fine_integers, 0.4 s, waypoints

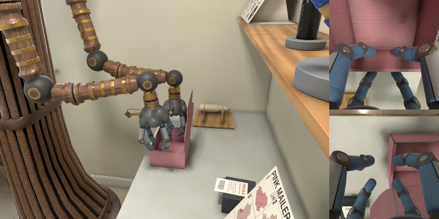R 583 -125 903, 10 6 -99, 69 71 12, 60, tips 0 -40 179, 39 0 179, 0 39 179, -39 0 178. L 615 133 831, 1 0 -100, -71 -71 -1, 55, tips 0 37 179, 37 0 179, 0 -37 179, -37 0 179. Base. Camera 804 -1079 1490, -18 90 -40, 98 19 -2
58263,-12462,90255,11592,28383,1511,5980,0,-4020,17908,3944,-1,17869,16,3920,17883,-3932,-13,17850,61462,13341,83119,-29008,12004,-148,5503,0,3742,17879,3676,26,17881,17,-3721,17876,-3683,-35,17878,0,0,0

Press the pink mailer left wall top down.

58317,-12555,90167,11634,28427,1454,6001,0,-3889,17798,3983,-1,17883,16,3854,17807,-3971,-13,17863,61378,15117,87271,-29010,12073,-85,5445,0,3694,17790,3700,49,17869,14,-3735,17872,-3719,-30,17891,0,-18,-9
